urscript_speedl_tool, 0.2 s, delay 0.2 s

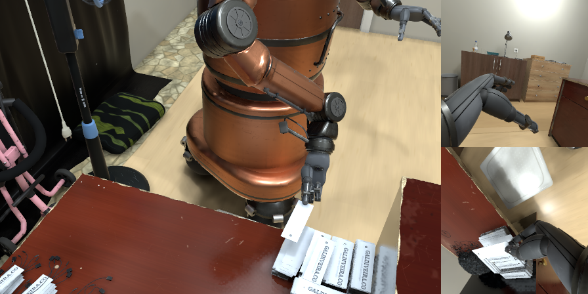R 182 692 612, -26 12 -96, 8 99 10, 0, tips 13 35 104, 14 44 105, 5 37 57, -8 35 52. L 543 530 1079, 1 39 -92, -94 32 12, 81, tips 13 10 103, 18 -89 104, 3 -89 105, -11 -90 102. Camera 767, 0 66 75, 100 0 0

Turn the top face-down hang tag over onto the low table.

speedl(in_tool([0.043, -0.024, 0.025, -0.05, 0.02, -0.51]), a=5) # right
rq_move(254) # right
set_thumb([0.000, 0.000, 0.000]) # right
set_index([0.000, 0.000, 0.000]) # right
set_middle([0.000, 0.000, 0.000]) # right
set_ring([0.000, 0.000, 0.000]) # right
speedl(in_tool([0.000, 0.000, 0.000, 0.00, 0.00, 0.00]), a=5) # left
rq_move(0) # left
set_thumb([0.000, 0.000, 0.000]) # left
set_index([0.000, 0.000, 0.000]) # left
set_middle([0.000, 0.000, 0.000]) # left
set_ring([0.000, 0.000, 0.000]) # left
